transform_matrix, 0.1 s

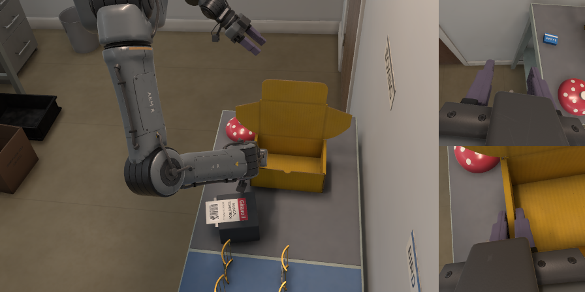R 272 -93 81, 11 66 -74, 99 -17 -1, 13. L 322 335 189, 71 -28 -65, -38 -93 0, 51. Base. Camera 251 -1068 1142, -6 70 -72, 100 -1 -9
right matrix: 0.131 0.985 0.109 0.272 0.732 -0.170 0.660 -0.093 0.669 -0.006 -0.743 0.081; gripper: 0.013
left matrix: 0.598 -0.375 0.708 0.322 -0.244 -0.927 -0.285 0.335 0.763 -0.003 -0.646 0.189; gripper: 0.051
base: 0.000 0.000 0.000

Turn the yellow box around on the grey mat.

right matrix: 0.286 0.922 0.263 0.274 0.684 -0.388 0.617 -0.064 0.671 0.003 -0.742 0.081; gripper: 0.009
left matrix: 0.598 -0.375 0.709 0.323 -0.244 -0.927 -0.284 0.335 0.764 -0.003 -0.646 0.189
